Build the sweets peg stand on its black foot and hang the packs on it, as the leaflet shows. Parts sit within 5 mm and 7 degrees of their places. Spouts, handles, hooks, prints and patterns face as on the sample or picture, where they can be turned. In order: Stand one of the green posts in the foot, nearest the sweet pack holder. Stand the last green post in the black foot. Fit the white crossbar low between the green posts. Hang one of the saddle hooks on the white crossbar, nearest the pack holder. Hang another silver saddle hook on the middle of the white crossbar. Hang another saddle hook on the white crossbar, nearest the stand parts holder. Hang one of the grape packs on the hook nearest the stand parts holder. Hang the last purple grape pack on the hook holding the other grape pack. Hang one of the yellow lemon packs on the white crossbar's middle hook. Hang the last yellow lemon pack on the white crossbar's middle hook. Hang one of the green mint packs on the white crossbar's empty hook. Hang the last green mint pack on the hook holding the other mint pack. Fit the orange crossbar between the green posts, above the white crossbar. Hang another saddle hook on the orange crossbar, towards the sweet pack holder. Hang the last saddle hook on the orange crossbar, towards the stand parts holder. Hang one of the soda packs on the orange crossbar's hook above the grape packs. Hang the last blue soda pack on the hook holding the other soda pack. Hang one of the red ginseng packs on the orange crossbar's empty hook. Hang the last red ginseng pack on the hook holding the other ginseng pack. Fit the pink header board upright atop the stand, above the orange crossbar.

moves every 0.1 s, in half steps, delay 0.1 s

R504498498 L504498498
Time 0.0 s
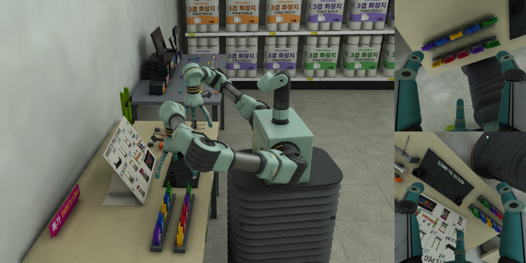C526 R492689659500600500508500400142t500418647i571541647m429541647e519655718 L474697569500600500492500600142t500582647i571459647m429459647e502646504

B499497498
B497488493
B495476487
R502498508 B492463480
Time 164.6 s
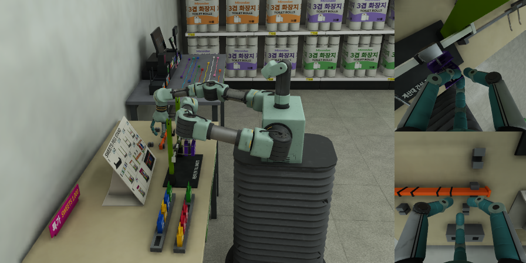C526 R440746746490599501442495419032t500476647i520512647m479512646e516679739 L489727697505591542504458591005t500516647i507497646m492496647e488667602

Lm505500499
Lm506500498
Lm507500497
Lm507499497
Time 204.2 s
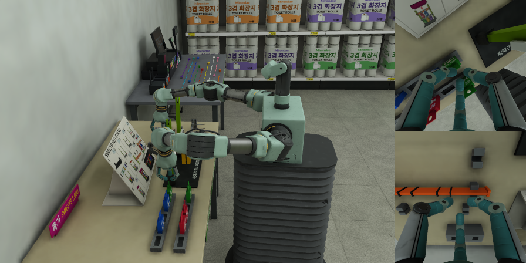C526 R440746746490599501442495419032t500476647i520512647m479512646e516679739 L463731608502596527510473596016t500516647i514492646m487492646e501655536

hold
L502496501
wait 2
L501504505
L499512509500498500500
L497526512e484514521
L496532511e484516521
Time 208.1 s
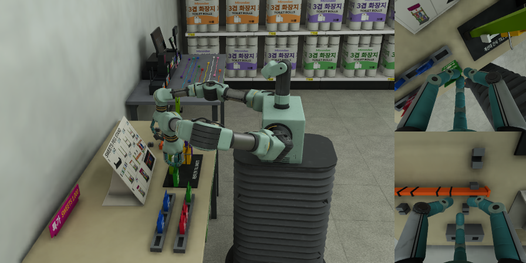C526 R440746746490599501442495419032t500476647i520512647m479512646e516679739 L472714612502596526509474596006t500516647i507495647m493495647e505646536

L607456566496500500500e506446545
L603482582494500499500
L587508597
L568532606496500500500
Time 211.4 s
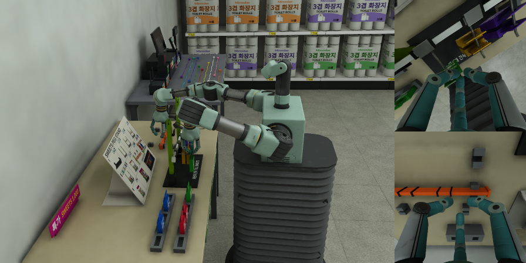C526 R440746746490599501442495419032t500476647i520512647m479512646e516679739 L486726657500597522511478597006t500516647i507495647m493495647e493642578

L484506500
L489508498
L496506500
hold
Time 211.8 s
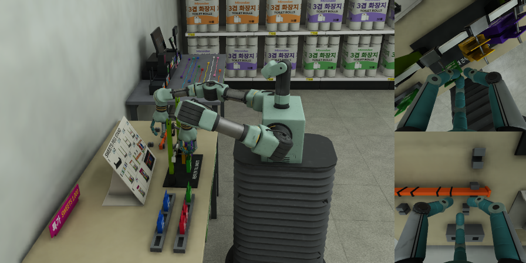C526 R440746746490599501442495419032t500476647i520512647m479512646e516679739 L483727657500597522511478597006t500516647i507495647m493496647e493644579

hold
hold
hold
hold
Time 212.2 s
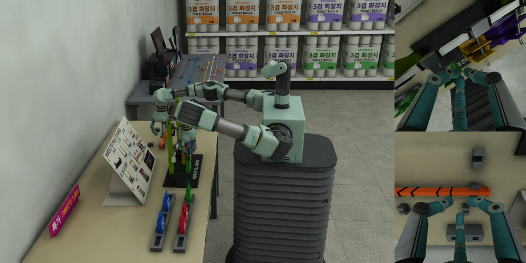C526 R440746746490599501442495419032t500476647i520512647m479512646e516679739 L483727657500597522511478597006t500516647i507495647m493496646e493644579

hold
L502500497
hold
hold
Li500501500m500500501
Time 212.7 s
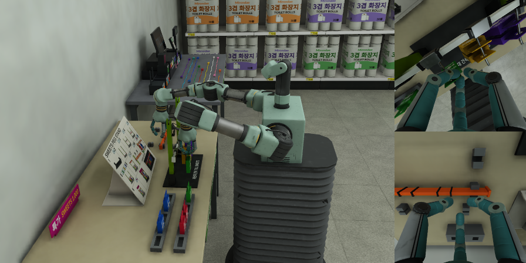C526 R440746746490599501442495419032t500476647i520512647m479512646e516679739 L483727657500597522511478597006t500516647i507495647m493496646e493644579

Li500499500m500499500
L501498498t500502500i501499500m499499500
L501496498t500503500i502498500m498498500
L502488501t500502500i502498500m497497500
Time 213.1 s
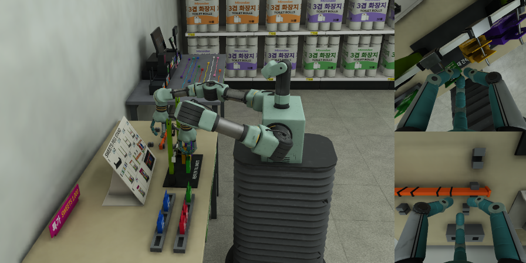C526 R440746746490599501442495419032t500476647i520512647m479512646e516679739 L483727657500597522511478597007t500516647i508495647m492497646e493644579

L505480503500502504500t500498500
L508472502495506513500
L510472499490512525500t500498500i504498500m496497500
L510478494485516533500
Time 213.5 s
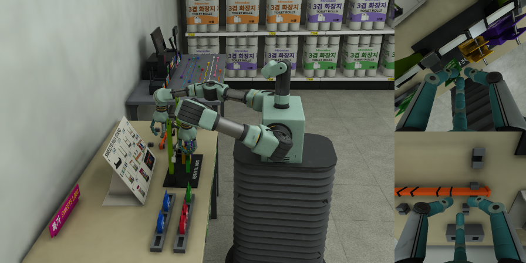C526 R440746746490599501442495419032t500476647i520512647m479512646e516679739 L483725658497598521513480597011t500516647i510493647m490494646e494640581

L509486492484518539500
L509492489483518541500
L510494487483518541500
L510496487483518541500
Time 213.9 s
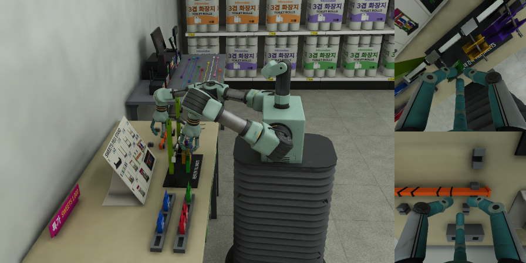C526 R440746746490599501442495419032t500476647i520512647m479512646e516679739 L484722657477596513526493596016t500516647i514492647m487492646e500631588

L510496487483518541500
L510500487483518541500
L510502487483518541500
L511506488483518541500
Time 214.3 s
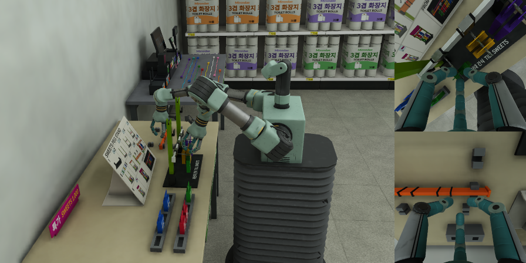C526 R440746746490599501442495419032t500476647i520512647m479512646e516679739 L485722655456590507536510593016t500516647i514492647m486492646e507624597

L510508490484518539500
L509510492485518538500e540490579
L507510492485516533500e534498573
L499512495490510525500e515510550
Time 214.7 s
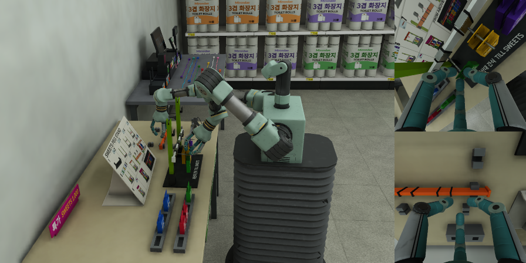C526 R440746746490599501442495419032t500476647i520512647m479512646e516679739 L485723653440580505541525588016t500516647i514492647m486492646e512622607

L489514496495506513500e491522523
L478512499e474526497
L470506499e470522485
L470498499e474518481
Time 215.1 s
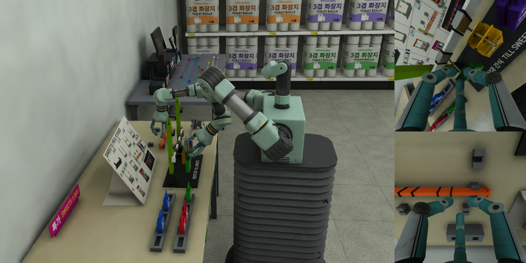C526 R440746746490599501442495419032t500476647i520512647m479512646e516679738 L484726653432573505542534584016t500516647i514492647m486492646e513624613

L475496499
L484496500
hold
hold
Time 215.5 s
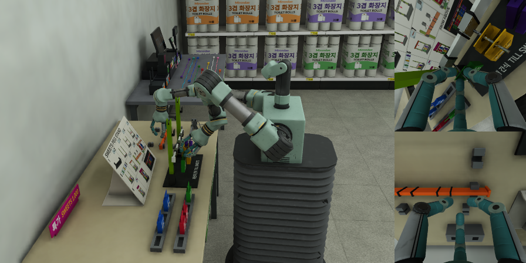C526 R440746746490599501442495419032t500476647i520512647m479512646e516679739 L479726653432573505542534584016t500516647i514492647m486492646e510626610

hold
hold
hold
hold
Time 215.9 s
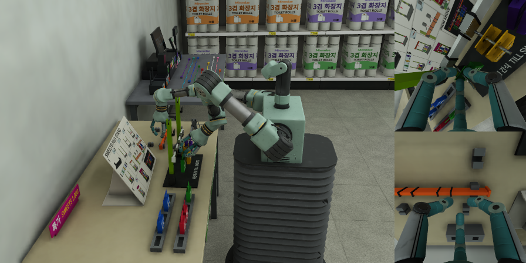C526 R440746746490599501442495419032t500476647i520512647m479512646e516679739 L479726653432573505542534584016t500516647i514492647m486492646e510626610

hold
hold
hold
hold
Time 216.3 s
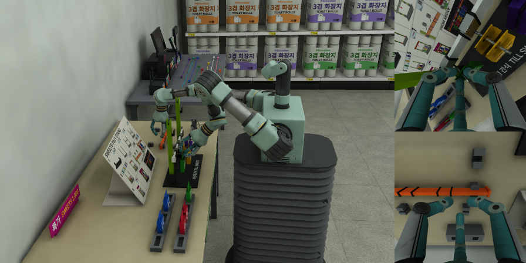C526 R440746746490599501442495419032t500476647i520512647m479512646e516679739 L479726653432573505542534584016t500516647i514492647m486492646e510626610

hold
L497496498500498500500
L493496500
L491496499
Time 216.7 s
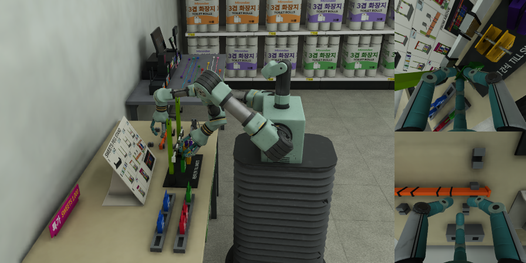C526 R440746746490599501442495419032t500476647i520512647m479512646e516679739 L478726653432573504541534584016t500516647i514492647m486492646e510626610

L496496500
L506492497
L519484495
L530468492
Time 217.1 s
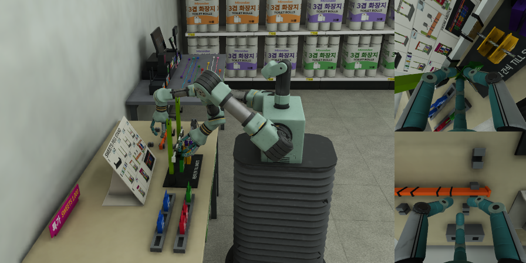C526 R440746746490599501442495419032t500476647i520512647m479512646e516679739 L478725653432573504541534585016t500516647i514492647m486492646e510625610

L536456486502498497500
L531460467504496489500
L523474444510490478500
L514492423514488469500
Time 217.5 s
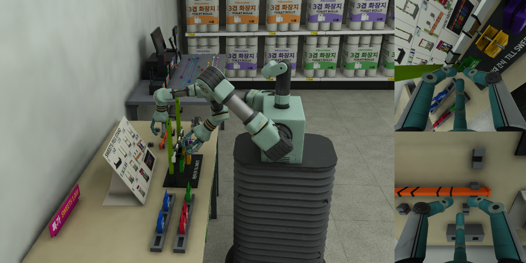C526 R440746746490599501442495419032t500476647i520512647m479512646e516679739 L483719651434575504541531586016t500516647i514492647m486492646e513621606

L509502413517484463500
L508510410518484462500e467520356
L507514412519482460500e473528355
L507518416519482460500
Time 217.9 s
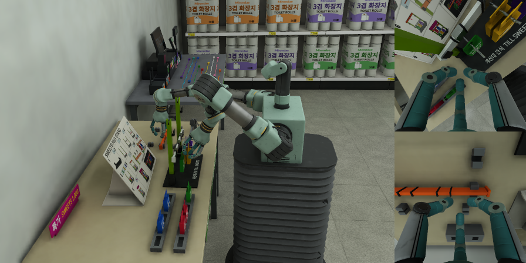C526 R440746746490599501442495419032t500476647i520512647m479512646e516679738 L485720637450587507538515591016t500516647i514492647m486492646e508621585

L505520420519482460500
L504522421519484460500e482568356
L501524422519484460500e488580357
L499524426519484460500e496584366
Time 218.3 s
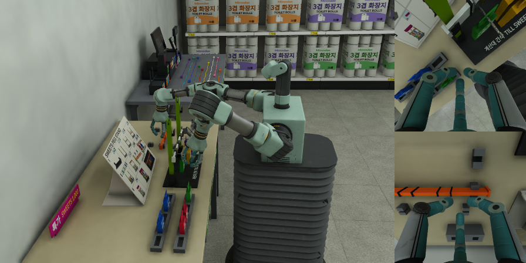C526 R440746746490599501442495419032t500476647i520512647m479512646e516679739 L486725623473595514529494596016t500516647i514492647m486492646e505631554

L498526427519482460500e504586377
L498526432518482462500e508590389
L495524437518484462500e512586403
L495520449514486469500
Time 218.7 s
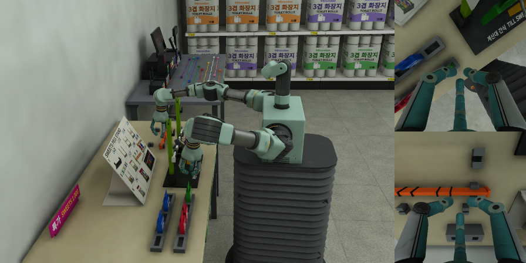C526 R440746746490599501442495419032t500476647i520512647m479512646e516679739 L486729611493597523516479596016t500516647i514492647m486492646e507645534

L494514462511490476500
L499508478505494487500
hold
hold
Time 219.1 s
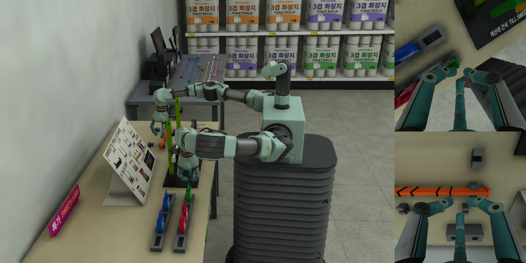C526 R440746746490599501442495419032t500476647i520512647m479512646e516679739 L486732606503596528509472596016t500516647i514492647m486492646e508651528

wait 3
L500496500
L499496502
hold
hold
